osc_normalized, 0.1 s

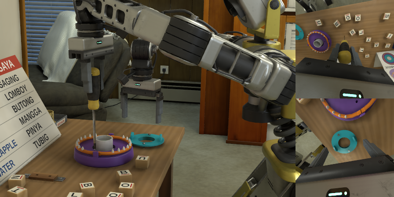R 368 -127 93, 0 0 -100, 88 -47 0, 108. L 483 183 260, -3 2 -100, 56 83 0, 31. Base. Camera 366 1322 522, -1 -97 -25, -100 1 1

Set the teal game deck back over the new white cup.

[-0.026, -0.022, -0.048, 0.007, 0.003, 0.105, -0.96, 0.000, 0.000, 0.000, 0.000, 0.000, 0.000, 0.60, 0.000, 0.000, 0.000]
